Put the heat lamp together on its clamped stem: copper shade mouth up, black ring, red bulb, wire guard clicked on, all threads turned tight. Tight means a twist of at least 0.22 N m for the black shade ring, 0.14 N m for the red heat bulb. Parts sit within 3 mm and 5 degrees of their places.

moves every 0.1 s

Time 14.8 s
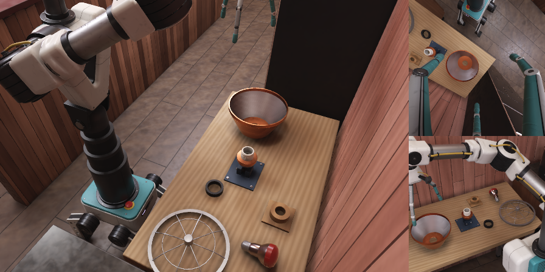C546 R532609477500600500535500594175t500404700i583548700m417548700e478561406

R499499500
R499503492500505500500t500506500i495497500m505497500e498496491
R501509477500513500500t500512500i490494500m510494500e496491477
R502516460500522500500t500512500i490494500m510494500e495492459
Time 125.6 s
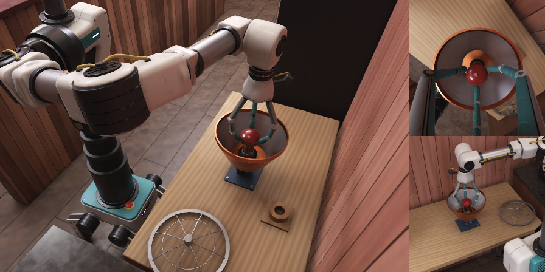C546 R534655403500600500480500402059t500465699i531518699m469518699e464575345

R480460473t500492500
R470467458500499500500e464488468
R464477449e455492461
R461487444t500499501
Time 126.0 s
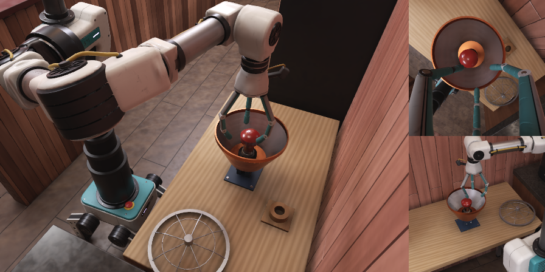C546 R527644392500600501481501402074t500457699i538521699m463522700e453571336

R460494443499499500500
R459497442
R459498442
R459498442500499501500
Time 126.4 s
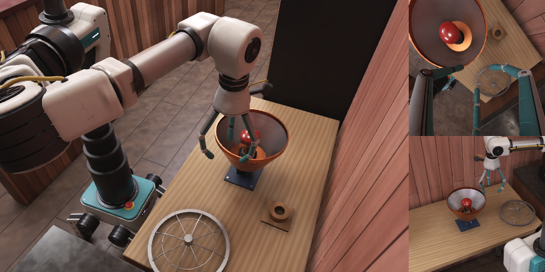C546 R514643373501600500482500402074t500456700i538521699m463522700e437573323

R459500443500499501500e445514470
R459504443e444515473
R460509444499499501500
R463521448
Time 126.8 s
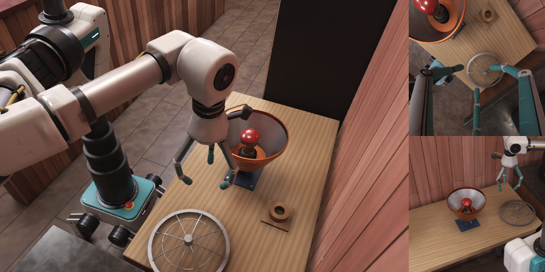C546 R501644354500600501483501401074t500456700i538521699m463522700e419578314

R468534454499499500500
R475548466
R483557477
R490558488
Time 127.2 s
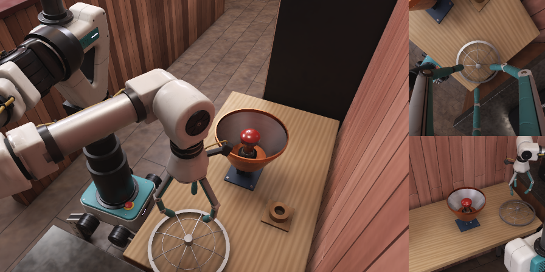C546 R493657341500600500484500401074t500456700i538521699m463522700e407587309

R494555495e494520496
R497545500500499500500
R498535501
R499522502
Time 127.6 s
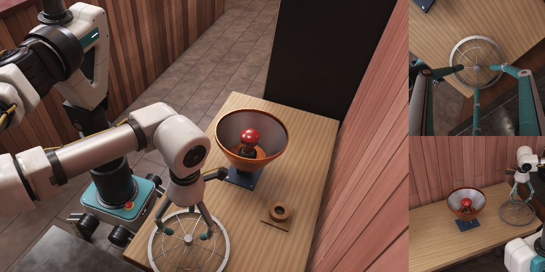C546 R491673340500600500484500401074t500456700i538521699m463522700e406593308

hold
hold
hold
hold
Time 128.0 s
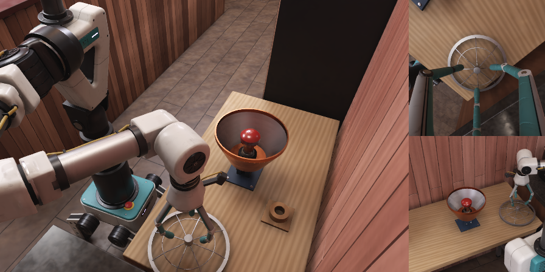C546 R491676340500600500485500401074t500456700i538521699m463522700e406594308

R499508501t500503500i497499500m502498500
R499517501t500509500i493496500m507496500
R498525500t500512500i490494500m510494500
R499528500t500501500i499499500m501499500
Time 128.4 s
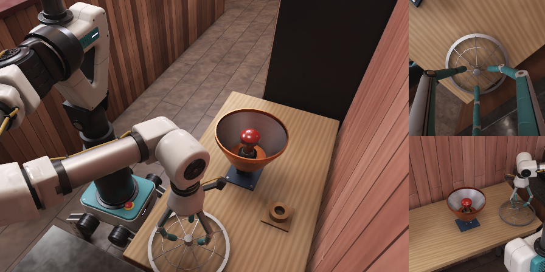C546 R491682340500600500485500401056t500466700i530517700m470517700e406595308

R499526501t500506499i492496499m508496499
R499522501t500504500i498499500m502499500
R499514501i496498500m504498500
Rt500503499i496498499m504497499
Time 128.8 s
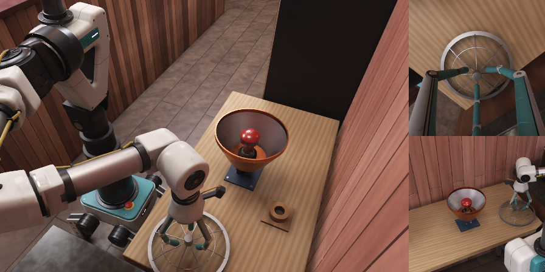C546 R491688340500600500485500401049t500470700i527516699m473516699e407598307

Rt500510497i487492497m514492497
Rt500500499i499499500m501500500
Rt500497501
hold
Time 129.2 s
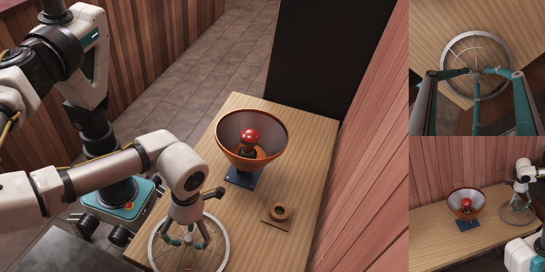C546 R491689340500600500485500401044t500471699i524514699m476514699e406599307

Rt500501501i498499501m502499501
Rt500508500i492495500m509495500
Rt500512500i490494500m510494500
Rt500512500i490494500m510494500
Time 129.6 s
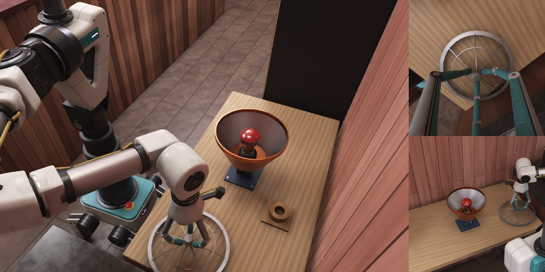C546 R491689340500600500485500401025t500481699i516509699m484509699e406599307

Rt500511500i490495500m509494500
Rt500501499i497499499m503498499
Rt500510495i485492493m515491493
Rt500520491i473485486m528484486
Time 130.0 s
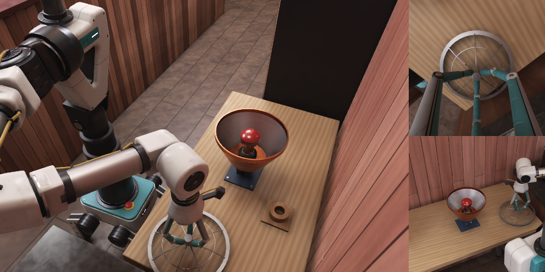C546 R491689340500600500485500401019t500484698i513507699m487508699e406599307

R500496502t500525490i468482484m533481483
R500483503e498493500
R501467505e499488501
R502449507t500523491e498480501
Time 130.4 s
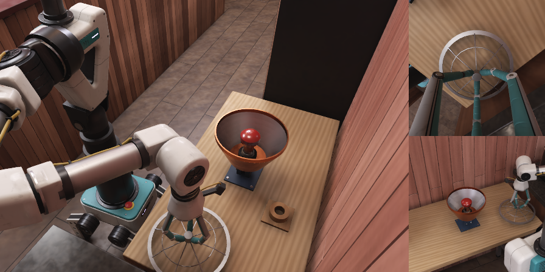C546 R491683340500600500484500401017t500485698i513507699m487508699e406597308

R503435508
R503427509
R504424510
R506424513
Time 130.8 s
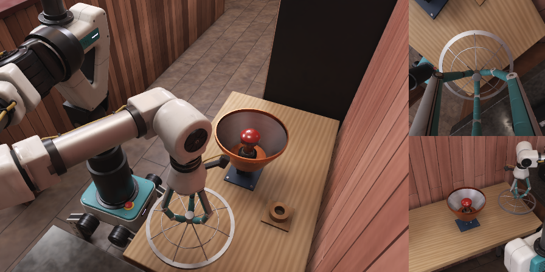C546 R492661342500600500484500401017t500485698i513507699m487508699e407589309

R509426518e515470509
R516432527e525467513
R523441538e534466517
R531455549e544469521
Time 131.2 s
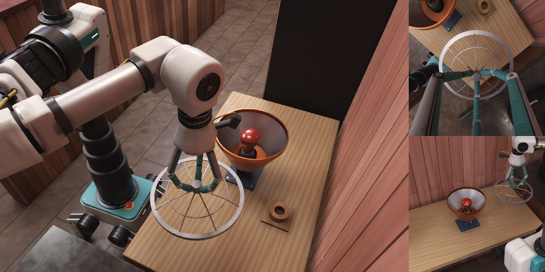C546 R498641351500600500485500401017t500485698i513507699m487508699e413579312

R536470556e551474525
R540482561e555478529
R542492563e556482532
R543496564
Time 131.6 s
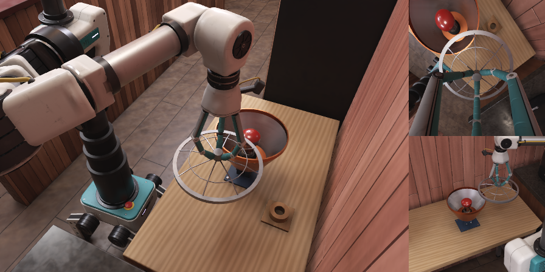C546 R511635369499600500485500401017t500485698i513507699m487508699e431571321

R543498565
R542499565
R541500563
R539501559
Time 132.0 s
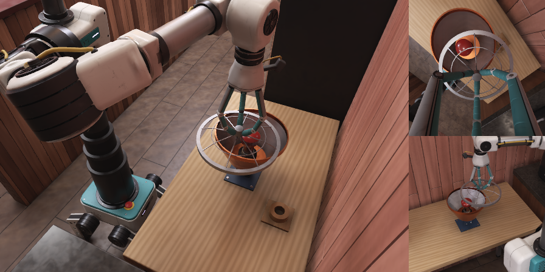C546 R525635389499600500485500401017t500485698i513507699m487508699e449567334

R534502553t500522492i468483484m532480483e539497540
R526506542
R518509530
R511509517
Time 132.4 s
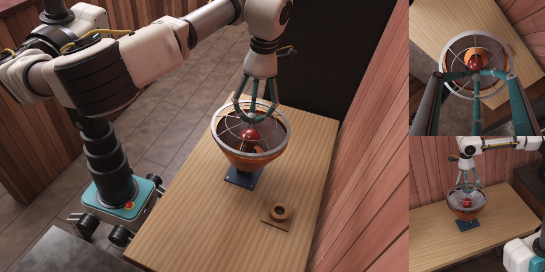C546 R534638402499600500485500401017t500485698i513507699m487508699e460567345

R505507508
R501505503
R499503502
R499502502
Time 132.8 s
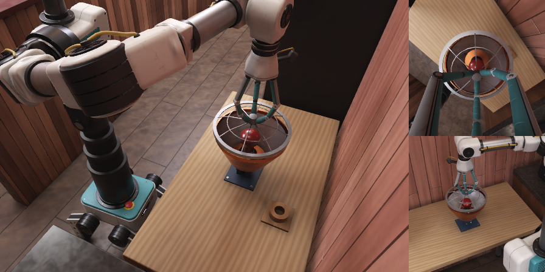C546 R534640403500600500485500401017t500485698i513507699m487508699e462568346

hold
Rm533481482
hold
hold
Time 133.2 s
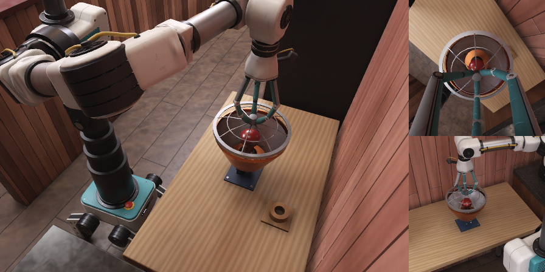C546 R534640403500600500485500401017t500485698i513507699m487508699e462568346

R499500502499500500500
R499502502497500500500
R499504502496500501500
R499505502
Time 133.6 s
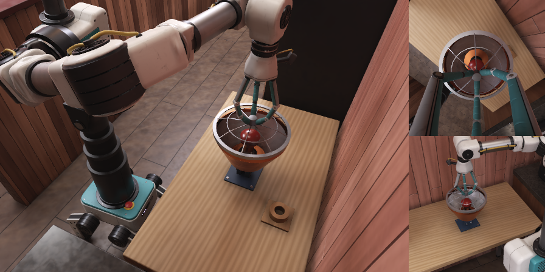C546 R534641403499600498485498401017t500485698i513507699m487508699e462568347

R500506502
R499506501499500500500
R499506501
R499506501
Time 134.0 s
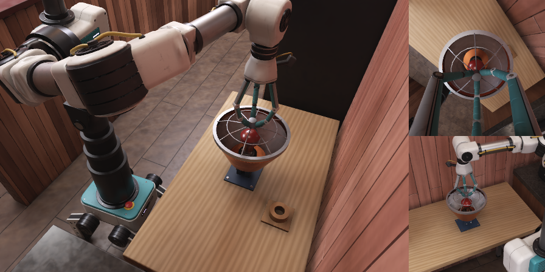C546 R534643403499600497485496401017t500485698i513507699m487508699e463569348

R499506501
R499507501
R498507501
R499509501
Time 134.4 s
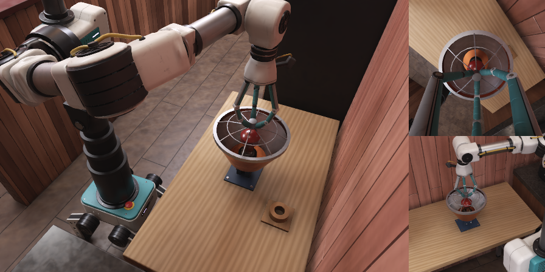C546 R535644403500600497485497401017t500485698i513507698m488508698e463569348

R499511501
R499513501t500521493i467484484
R499515501t500523491i469483485m531481485
R499517501
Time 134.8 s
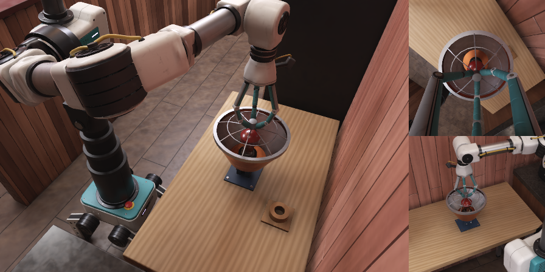C546 R535645403500600497485497401017t500486697i513507698m487508698e464570347

R498518501
R501500501500500500500
hold
hold
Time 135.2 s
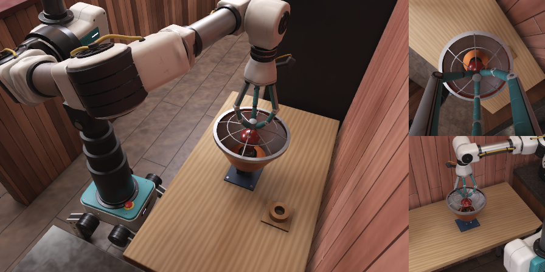C546 R535644403500600497485497401017t500486697i513507698m487509698e464570348

hold
R500501501
hold
R500500501
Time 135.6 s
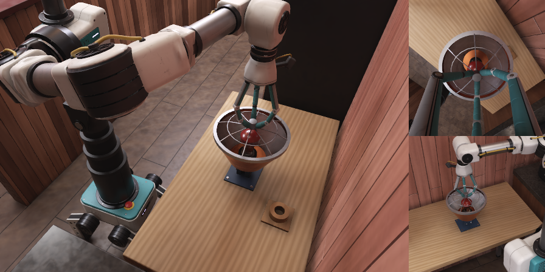C546 R535644403500600497485497401017t500486697i513507698m487508698e464570348

R500496501
R500493501
hold
hold
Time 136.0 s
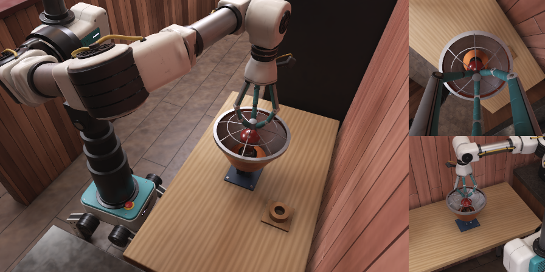C546 R535644403500600497485497401017t500485697i513507698m487508699e463570348

Rm532481483
R500494501
hold
hold
R499498502500500500500
hold
hold
R499498501
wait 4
R500496501500501500500t500521492i472484487m529483486
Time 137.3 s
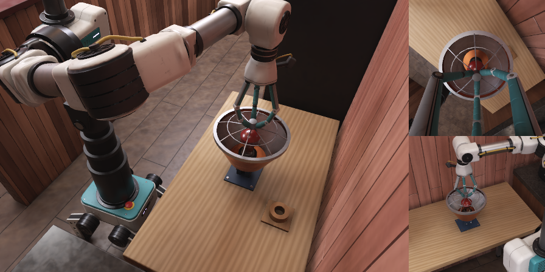C546 R535644403500600497485497401017t500485697i513507698m487508698e463570347

R500494501t500509497i487493495m514492495
Rt500499500i500501500m500500501
R500492501500500499500i501501500m499500500
R500484501t500499500i501501500m499501499
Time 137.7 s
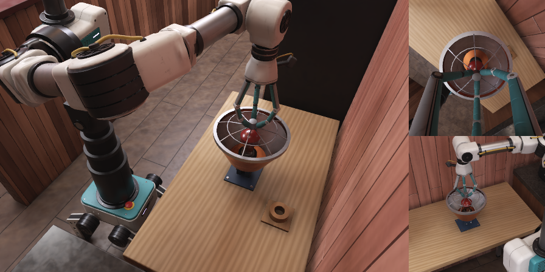C546 R535643403500600497484497401021t500483698i514508699m485509700e463569347

R499475501t500498500i502501500m499501499
R499463501t500497500i503502500m498501499
R499454502t500489501i510506500m490505500
R499451502t500483502i514508501m486508501
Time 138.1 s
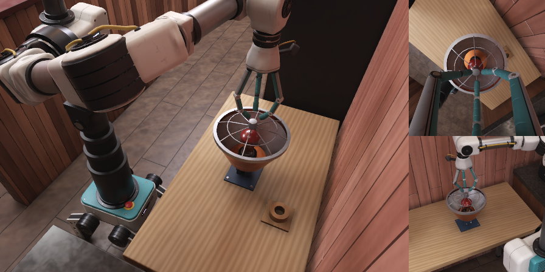C546 R535633403501600497484497401030t500479698i518510699m482511699e462566349

R499453502i513507501m487507501
R499461502e497483510
R499469502t500498500i503502500
R499480502t500499500
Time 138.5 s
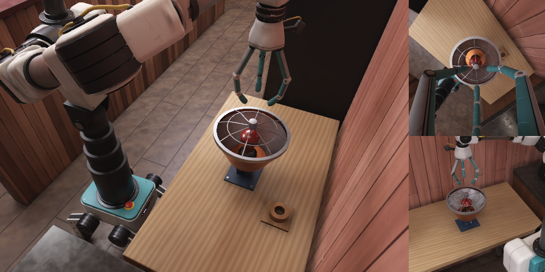C546 R535620403500600497484497401058t500465700i531517700m469518700e461560352

hold
hold
hold
hold
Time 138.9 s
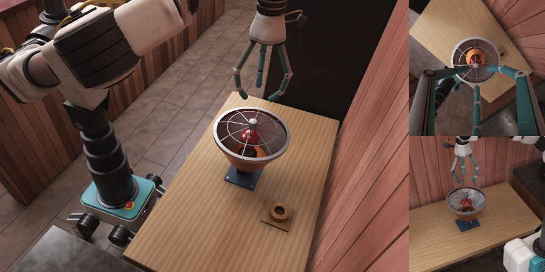C546 R535618403500600497484497401059t500464700i531518700m469518700e461559352

hold
hold
hold
hold
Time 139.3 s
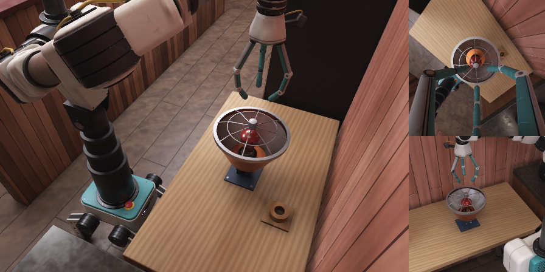C546 R535618403500600497484497401059t500464700i531518700m469518700e461559352

hold
hold
hold
hold
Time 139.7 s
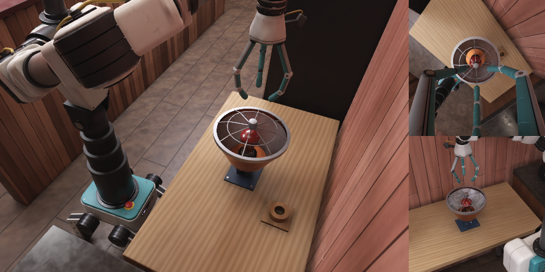C546 R535618403500600497484497401059t500464700i531518700m469518700e461559352

done
